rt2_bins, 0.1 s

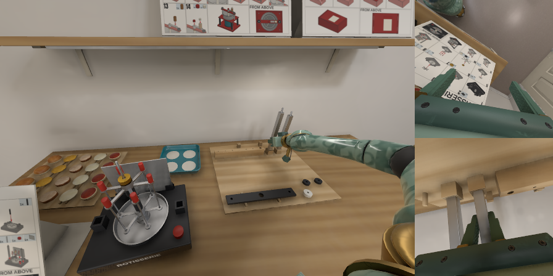R 557 -632 994, 78 -24 -57, 30 95 0, 20. L 450 600 1246, 0 0 -100, -1 100 0, 110. Base. Head -25 34. Camera 133 -37 1437, 76 -35 -55, -42 -91 0

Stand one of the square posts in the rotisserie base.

0 128 128 138 128 128 128 254 128 128 128 128 128 128 0 128 128 128 128 128
